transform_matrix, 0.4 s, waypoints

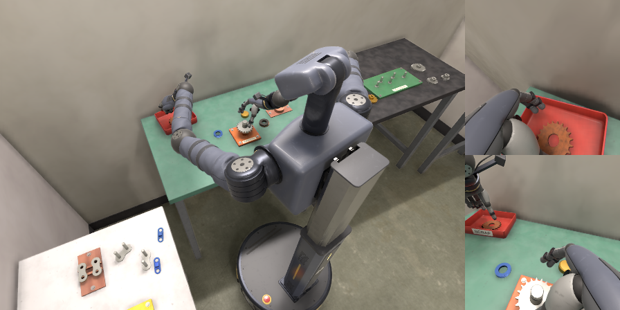R 481 -90 114, 14 49 -86, 97 -26 1, 87, tips 15 -4 125, 23 98 126, 6 98 125, -10 41 66, -22 39 59. L 772 135 77, 17 -17 -97, -73 -68 -1, 81, tips 15 2 125, 23 -94 125, 6 -96 125, -10 -40 66, -22 -39 60. Base. Camera -281 502 1031, 52 -35 -78, -58 -81 -3
right matrix: 0.217 0.967 0.135 0.481 0.833 -0.256 0.491 -0.090 0.509 0.006 -0.860 0.114; gripper: 0.087; thumb: 0.015 -0.004 0.125; index: 0.023 0.098 0.126; middle: 0.006 0.098 0.125; ring: -0.010 0.041 0.066; little: -0.022 0.039 0.059
left matrix: 0.658 -0.734 0.169 0.772 -0.713 -0.680 -0.173 0.135 0.242 -0.006 -0.970 0.077; gripper: 0.081; thumb: 0.015 0.002 0.125; index: 0.023 -0.094 0.125; middle: 0.006 -0.096 0.125; ring: -0.010 -0.040 0.066; little: -0.022 -0.039 0.060
base: 0.000 0.000 0.000

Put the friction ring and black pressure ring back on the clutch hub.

right matrix: -0.160 0.987 0.013 0.480 0.926 0.146 0.347 -0.144 0.341 0.068 -0.938 0.125; gripper: 0.063; thumb: 0.015 0.008 0.125; index: 0.023 0.088 0.126; middle: 0.006 0.086 0.125; ring: -0.010 0.041 0.067; little: -0.021 0.039 0.059
left matrix: 0.324 -0.941 0.100 0.727 -0.929 -0.336 -0.156 0.110 0.180 -0.043 -0.983 0.125; gripper: 0.056; thumb: 0.015 -0.009 0.125; index: 0.023 -0.081 0.125; middle: 0.006 -0.082 0.125; little: -0.021 -0.039 0.060
